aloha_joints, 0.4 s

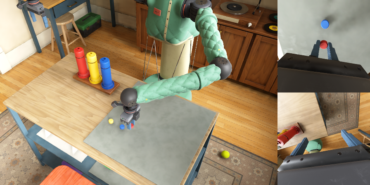R joints 115 61 -103 90 -78 99 -151, 781 -496 327, 0 0 -100, 0 -100 0, 110. L joints 82 42 -84 76 84 -90 -51, 921 323 66, 0 0 -100, -100 -8 0, 25. Torso joints 561. Base. Camera 1509 828 1080, -56 -43 -71, -60 80 -1
[1.436, 0.729, -1.462, 1.333, 1.474, -1.566, -0.888, 0.22, 2.001, 1.065, -1.789, 1.570, -1.363, 1.736, -2.642, 1.00, 0.561, 0.000, 0.000, 0.000]

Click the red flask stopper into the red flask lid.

[1.475, 0.680, -1.439, 1.442, 1.497, -1.633, -0.732, 0.14, 2.001, 1.064, -1.789, 1.569, -1.363, 1.737, -2.642, 1.00, 0.560, 0.000, 0.000, 0.000]
